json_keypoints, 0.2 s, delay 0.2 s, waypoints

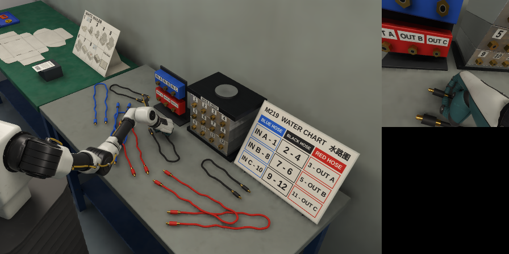R 683 -259 857, 24 29 -93, 61 -79 -9, 0, tips 16 36 105, 19 56 108, 7 44 64, -10 41 57, -21 41 52. Base. Camera -550 -858 2010, 72 27 -64, 35 -94 1
{"arm": {"points": [653.8, -293.5, 967.9, 676.7, -250.7, 857.7, 688.9, -266.4, 856.0], "thumb": [16.3, 35.7, 105.3], "index": [18.5, 56.2, 108.0], "middle": [6.6, 43.9, 64.1], "ring": [-9.5, 41.0, 57.1], "little": [-21.5, 40.7, 51.6]}, "base": [0.0, 0.0, 0.000]}

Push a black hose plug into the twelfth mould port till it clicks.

{"arm": {"points": [649.1, -321.7, 991.2, 672.2, -279.6, 880.8, 684.5, -295.3, 879.2], "thumb": [18.4, 43.4, 102.0], "index": [20.6, 47.2, 103.9], "middle": [6.6, 44.3, 62.9], "ring": [-10.0, 41.4, 56.7], "little": [-21.1, 40.7, 51.6]}}
